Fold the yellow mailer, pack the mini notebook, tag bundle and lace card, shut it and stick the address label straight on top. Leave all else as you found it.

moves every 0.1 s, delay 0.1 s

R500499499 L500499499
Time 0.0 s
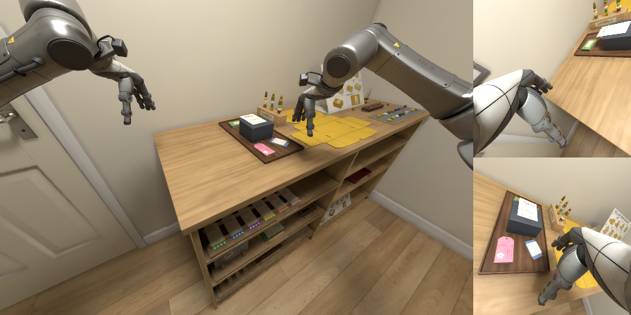C535 R558557380500600500501500600103t509490633i525612635m507613635r489613631e624537307 L429541368500600500499500400104t509510633i525388635m506387635r489387631e367534295 E500535

R500498499 L500498499
R500495499e499497501 L500495499e501497502
R500491499e499493501 L500491499e501493502
R500487498e499489501 L500487498e501489502
R500484498e499486501 L500484498e501486502
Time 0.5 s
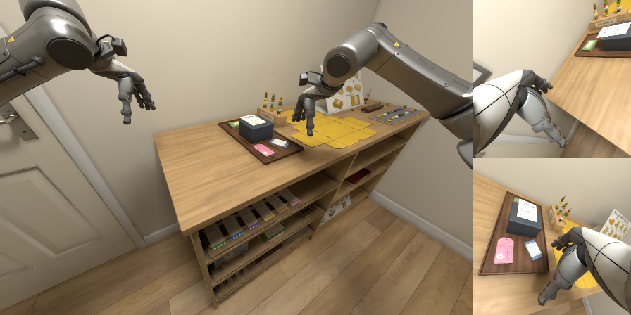C535 R558557380500600500501500600103t509490633i525612635m507613635r489613631e624536307 L429541368500600500499500400104t509510633i525388635m506387635r489387631e367533295 E500535

R501480499e499482501 L500480499e501482502
R501477499e499480501 L501477499e502479502
R500474499e498479502 L501474499e503479503
R500475499e497480502 L500475499e502480503
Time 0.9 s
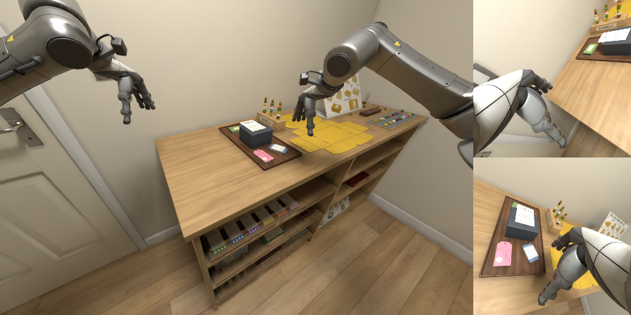C535 R558556380500600500501500600103t509490633i525612635m507613635r489613631e624535307 L429540368500600500499500400104t509510633i525388635m506387635r489387631e367532295 E500535

R500478499e498481502 L500478499e501481502
R500480499e499481501 L500480498e501481502
R500480499e499481501 L500479498e501481502
R500478498e499481501 L500478499e501481502
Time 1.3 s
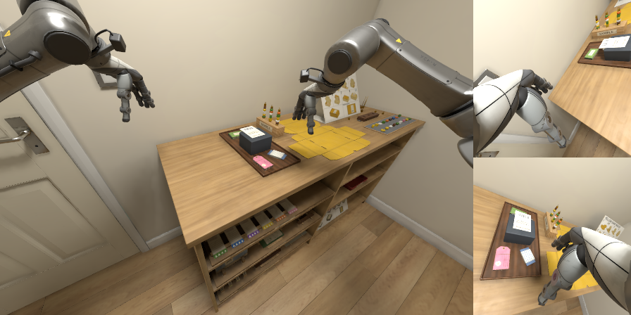C535 R558555380500600500501500600103t509490633i525612635m507613635r489613631e624536307 L429539368500600500499500400104t509510633i525388635m506387635r489387631e367533295 E500535

R500479498e499481501 L501479499e501481502
R500480499e499482501 L501481499e501482502
R501481499e499483502 L500481499e501483502
R500479499e499481502 L500479499e501481502
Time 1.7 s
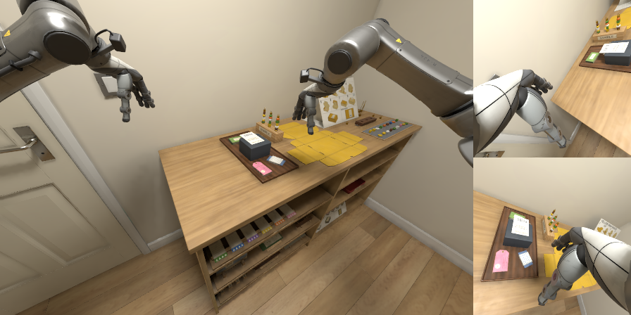C535 R558555380500600500501500600103t509490633i525612635m507613635r489613631e624536307 L429539368500600500499500400104t509510633i525388635m506387635r489387631e367533295 E500535

R500477499e499478501 L500477498e501479502
R500477499e499479501 L500478498e501479502
R500477498e499479501 L500477498e501479502
R500476498e498479502 L501476499e502479503
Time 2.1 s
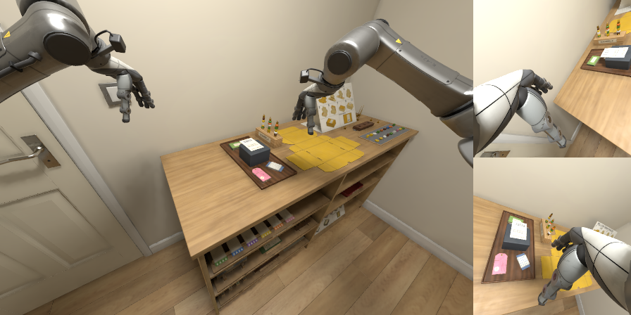C535 R558555380500600500501500600103t509490633i525612635m507613635r489613631e624536307 L429539368500600500499500400104t509510633i525388635m506387635r489387631e367533295 E500535

R501477499e498479502 L501477499e502479502
R501481499e499482501 L500481499e501482502
R500480499e499482502 L500479499e501482502
R500477499e498480502 L500476499e502479502
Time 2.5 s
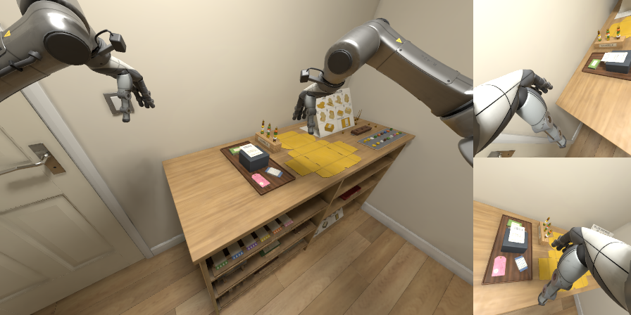C535 R558555380500600500501500600103t509490633i525612635m507613635r489613631e624535307 L429539368500600500499500400104t509510633i525388635m506387635r489387631e367532295 E500535

R500479499e498481502 L500479498e501481502
R500479498e499481501 L500480498e501482502
R500479498e499481502 L501479499e501482502
R500478499e499481502 L500479499e501481502
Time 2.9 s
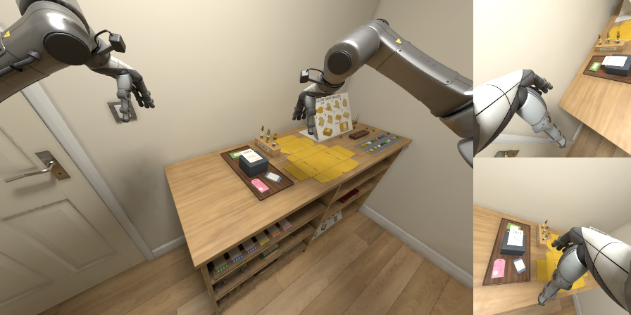C535 R558555380500600500501500600103t509490633i525612635m507613635r489613631e624536307 L429539368500600500499500400104t509510633i525388635m506387635r489387631e367533295 E500535

R500477499e498479502 L500477498e501479502
R500477499e499479501 L500477498e501479502
R501477498e499479501 L501477498e502479503
R501478498e499480501 L501478499e502480503
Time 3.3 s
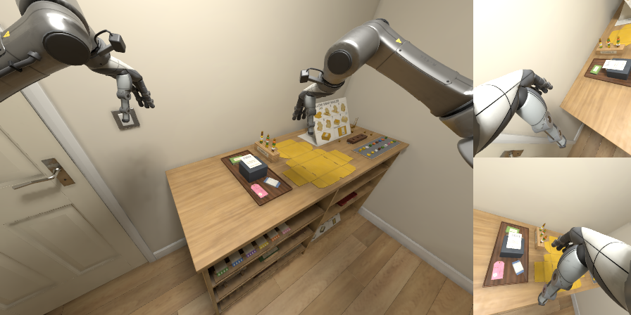C535 R558555380500600500501500600103t509490633i525612635m507613635r489613631e624536307 L429539368500600500499500400104t509510633i525388635m506387635r489387631e367533294 E500535

R500479499e498481502 L500478499e502480502
R500481499e498482502 L500480499e501482502
R500480499e499482502 L500480498e501482502
R500478498e499480502 L500479498e501481502
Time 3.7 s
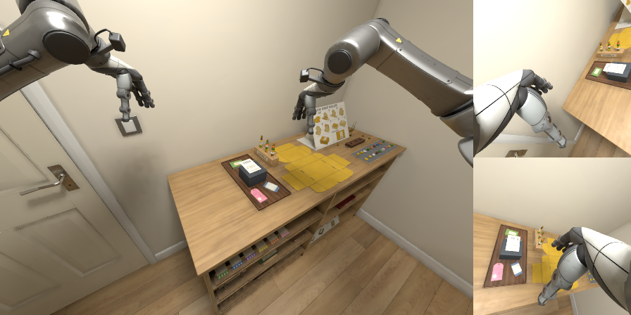C535 R558555380500600500501500600103t509490633i525612635m507613635r489613631e624536307 L429539368500600500499500400104t509510633i525388635m506387635r489387631e367533294 E500535

R500479498e499480501 L500480498e501480502
R500483498e500482501 L500482499e500482502
R500487499e499487501 L500487499e501486502
R500491499e499492502 L501491499e501492502
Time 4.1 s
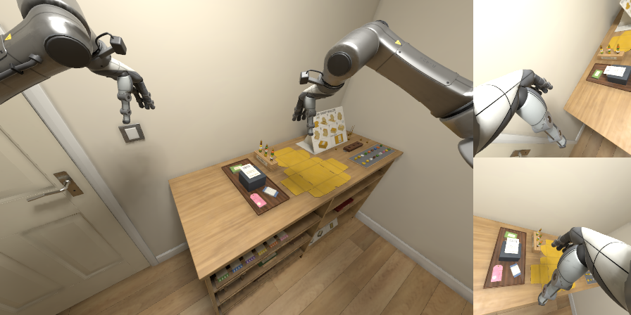C535 R558557380500600500501500600103t509490633i525612635m507613635r489613631e624536307 L429541368500600500499500400104t509510633i525388635m506387635r489387631e367533294 E500535

R501495499 L500495499
hold
L500498498
hold
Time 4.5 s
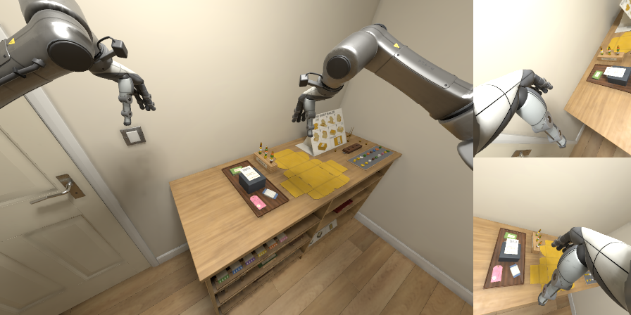C535 R558557380500600500501500600103t509490633i525612635m507613635r489613631e624537307 L429541368500600500499500400104t509510633i525388635m506387635r489387631e367534294 E500535

hold
hold
E500510
E500532
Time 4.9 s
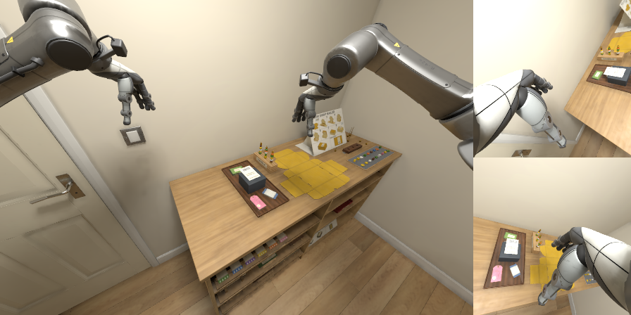C536 R558557380500600500501500600103t509490633i525612635m507613635r489613631e624537307 L429541368500600500499500400104t509510633i525388635m506387635r489387631e367534294 E500535

E499556
E499567
E499555
hold
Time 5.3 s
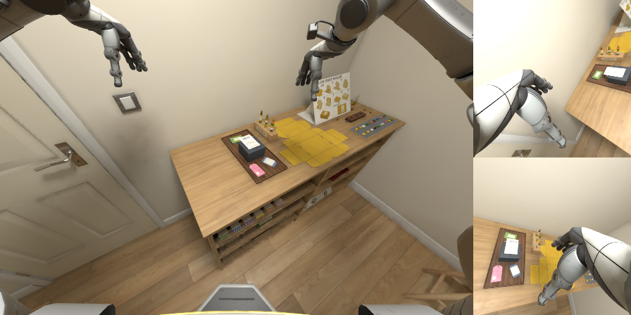C549 R558552383500600500500500600103t509490633i525612635m507613635r489613631e624532309 L429536370500600500500500400104t509510633i525388635m506387635r489387631e366529296 E500549

hold
hold
hold
hold
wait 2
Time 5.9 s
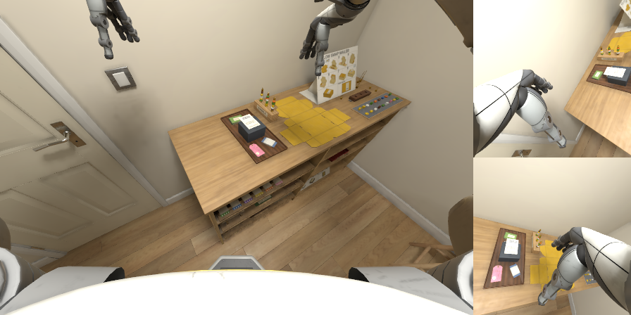C552 R558551383500600500500500600103t509490633i525612635m507613635r489613631e624531310 L429535371500600500500500400104t509510633i525388635m506387635r489387631e366528297 E500552

B500499500
B501495502
B502490504
B503484506
B504479507
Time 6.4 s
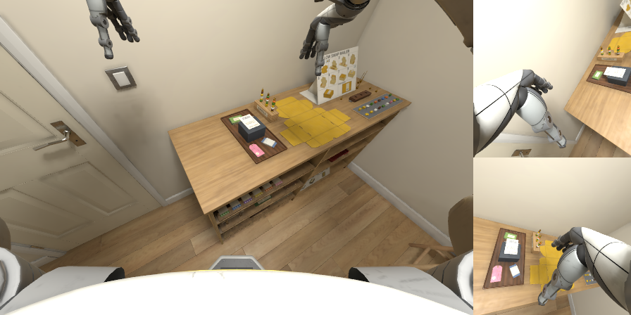C552 R558551383500600500500500600103t509490633i525612635m507613635r489613631e625532310 L429535371500600500500500400104t509510633i525388635m506387635r489387631e367528297 E500552

B505473508
B506469510
B508464512
B509459514
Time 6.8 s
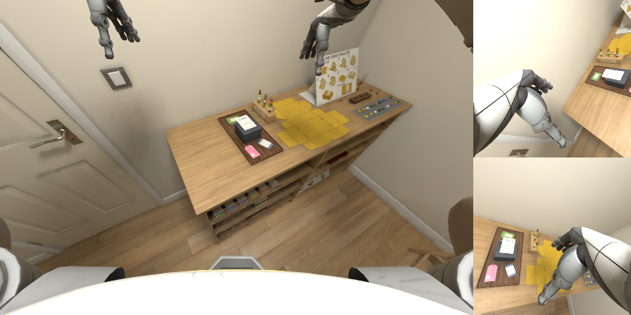C552 R558551383500600500500500600103t509490633i525612635m507613635r489613631e626532311 L429535371500600500500500400104t509510633i525388635m506387635r489387631e368528297 E500552

B509455515
B510451517
B511447518
B512444519
